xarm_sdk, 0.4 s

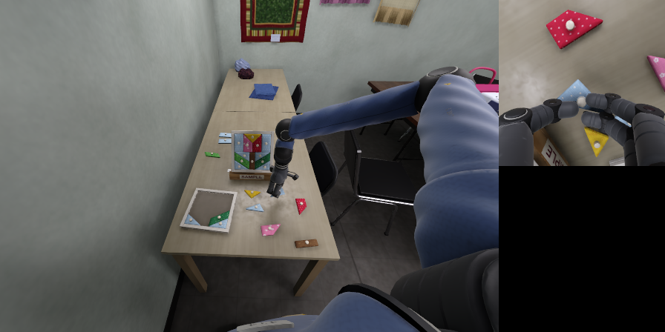R 666 -344 64, 0 0 -100, -65 76 0, 6, tips 0 -16 158, 15 15 160, -15 10 159. Base. Head -17 43. Camera 134 -33 813, 69 -21 -69, -30 -96 0
arm.set_servo_cartesian([666.1, -343.9, 63.6, -179.9, 0.2, -139.7])
arm.set_gripper_position(33)
arm.move_thumb(0.0, -16.1, 158.0)
arm.move_index(15.2, 14.5, 159.6)
arm.move_middle(-15.2, 10.1, 159.4)
base.move(0.0, 0.0, 0.0)
head.move(-17.2, 43.4)

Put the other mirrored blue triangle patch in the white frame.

arm.set_servo_cartesian([665.4, -274.4, 66.3, -180.3, 0.0, -106.8])
arm.set_gripper_position(21)
arm.move_thumb(0.0, -15.2, 157.5)
arm.move_index(15.2, 12.8, 159.0)
arm.move_middle(-15.2, 10.5, 159.3)
